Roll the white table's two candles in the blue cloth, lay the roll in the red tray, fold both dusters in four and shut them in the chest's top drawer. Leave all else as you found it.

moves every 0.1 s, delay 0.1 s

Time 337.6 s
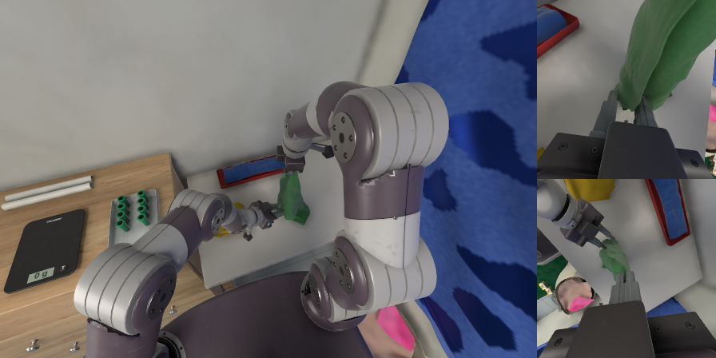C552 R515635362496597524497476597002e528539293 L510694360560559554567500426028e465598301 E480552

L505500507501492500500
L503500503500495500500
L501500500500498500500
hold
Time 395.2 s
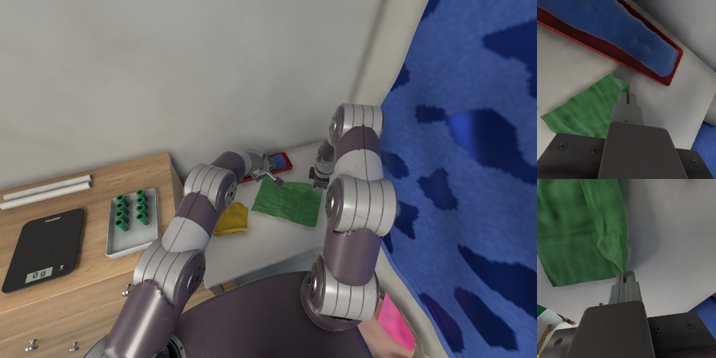C552 R549686382502599515521484597002e542572335 L496683394515588544578462550002e469594314 E480552

R495502482498500501500 L494507482496500501500
R495506481498500500500 L495510482496500502500
R495510481498500500500 L495514481495500502500
R495513482498500500500 L495515482496500501500
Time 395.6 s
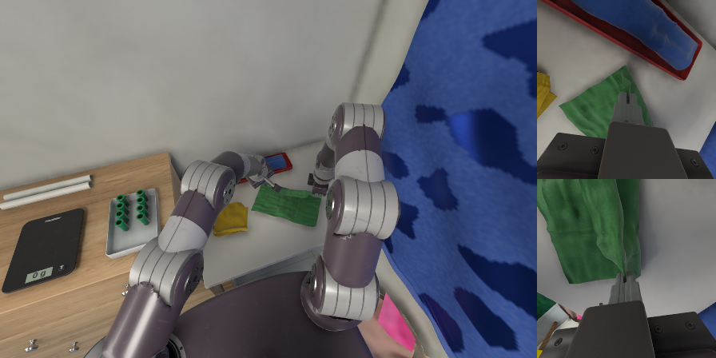C552 R547689374502599512521488597002e541571334 L494687386512592538579468552002e469590313 E480552

R495514482498500500500 L494517482496500501500
R495513482 L494516483496500501500
R495512483499500500500 L495514484496500501500
R496511484498500501500 L495513484496500501500
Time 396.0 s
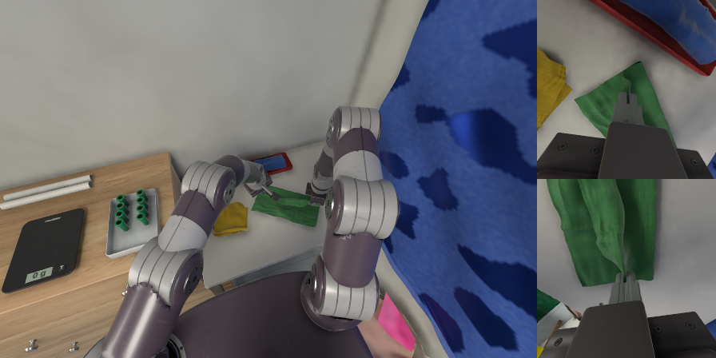C552 R545694366502599510521490597002e540573334 L492693379511594533579472554002e469591313 E480552

R496510486498500501500 L496513485497500501500
R496510487 L496512487497500501500
R496509488499500500500 L496511488497500501500
R498506492 L497507492
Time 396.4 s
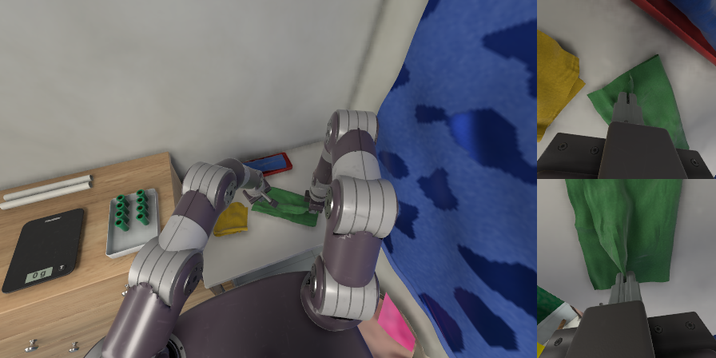C552 R543698362501600508521492597002e540575335 L490698375510595529580475555002e469591313 E480552

hold
hold
hold
R498503495499500500500 L498504494499500500500
R497506491 L497507490498500501500
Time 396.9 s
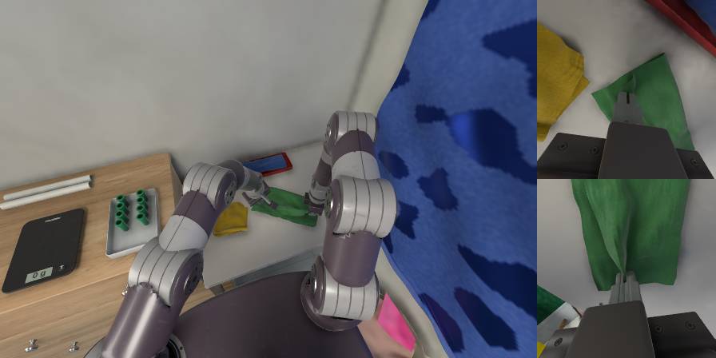C552 R543699361501600507521493598002e540576335 L490699373509596528580476555002e470592314 E480552

R497507489499500500500 L496508488498500501500
R497506488499500500500 L496507488498500501500
R497505487498500500500 L495506488498500501500
R497503489 L496504488498500501500
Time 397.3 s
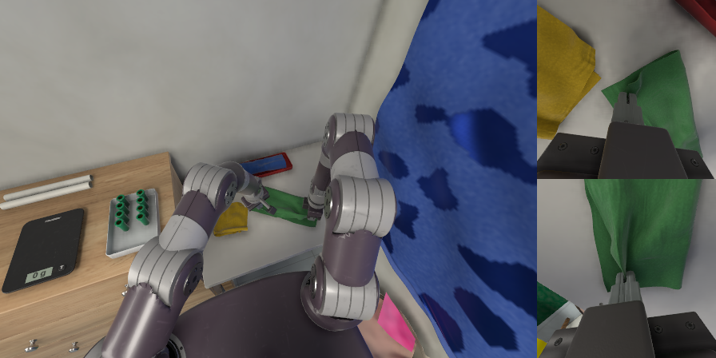C552 R542702355500600504521496598002e539578335 L488702368508597524580479556002e470592313 E480552

R498502493499500500500 L497503492
hold
R500501498
hold
hold
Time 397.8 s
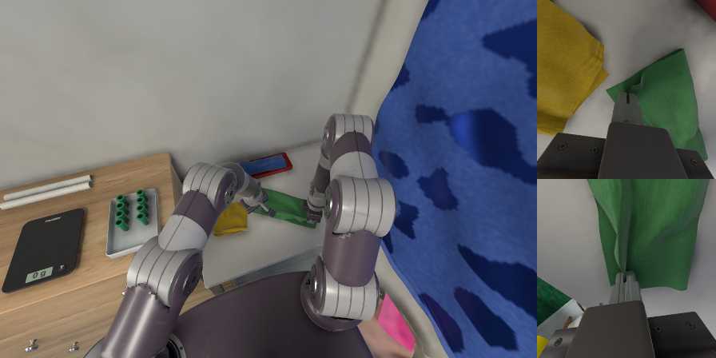C552 R541702354500600503521497598002e539578335 L488703366507597523580480556002e470591313 E480552

hold
R499500499500500500512 L499500499500500500513
R499499499500500500523 L499499499500500500524
R500498499 L500498499
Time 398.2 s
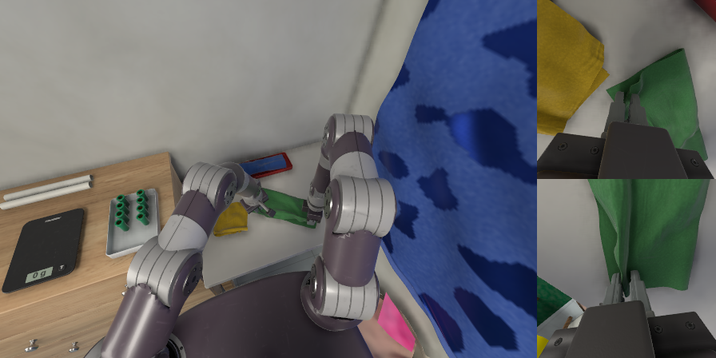C552 R541702354500600503521497598025e539578335 L488702366507597523580480556026e470591313 E480552

R500497499 L500496499
R499494499 L500494498
R499489498 L499490498
R499484497 L499485498
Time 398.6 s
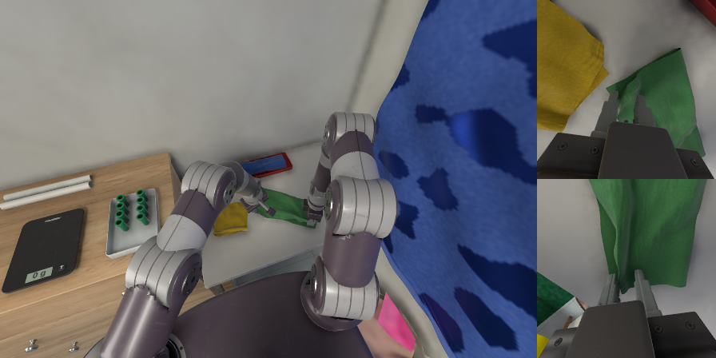C552 R541700354500600504521497598025e539576335 L488700366507597523580480556026e469590313 E480552

R499480497500499500504 L498479496500500500503
R497482501500495500500 L496476489500501500500
R496486505500491500503 L494474484
R495488507501488499500 L492473481500502500500
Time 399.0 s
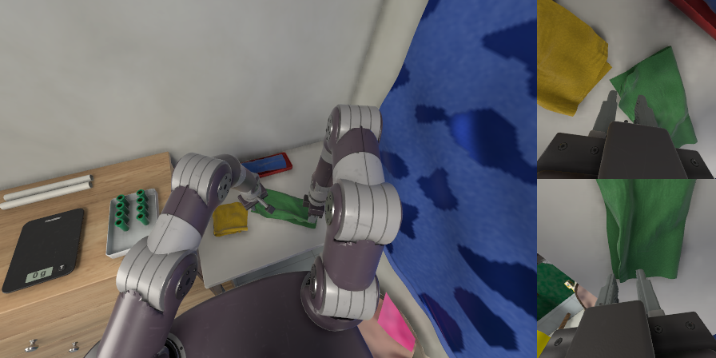C552 R540692354500600504514496599032e538569331 L486689362508597524581480556029e468578309 E480552

R495488508501487499500 L491473479500502501500
R494486509501486499500 L489473475500502501500
R494485509501485499505 L488473472499502501505
R494485509501484500500 L487472470499502501500
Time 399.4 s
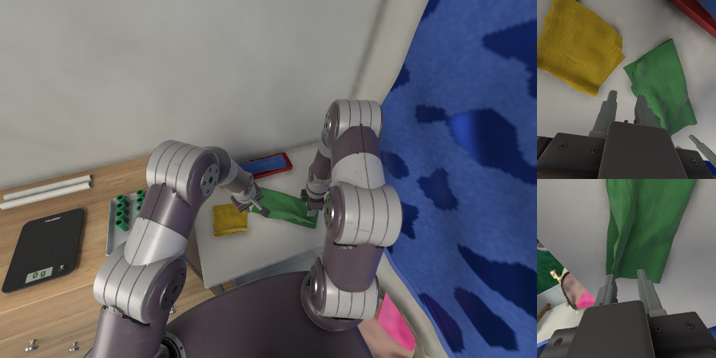C552 R538685358501600505493495600037e536564328 L482677353508597524582480553034e465565301 E480552

R493484510500484500503 L487473469500502501500
R493484510500484499500 L486474467500502501500
R494485510501484499500 L485476467500502501504
R494486509501485500500 L486479468499502501500
